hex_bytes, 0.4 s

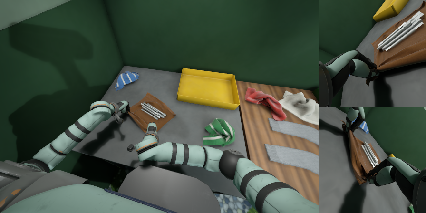R -51 569 245, 2 98 20, 11 -21 97, 0, tips 12 34 104, 18 43 106, 4 32 102. L -203 570 375, 5 99 12, -38 13 -92, 0, tips 13 -33 105, 19 -42 106, 3 -39 104. Base. Head 14 49. Camera 1381, -2 81 58, 100 2 0

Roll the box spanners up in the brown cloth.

8097D17DF7F27FE800FFF80080080080080080080080080080B8327D880E7FE800FFF800800800800800800800800800533800805800800
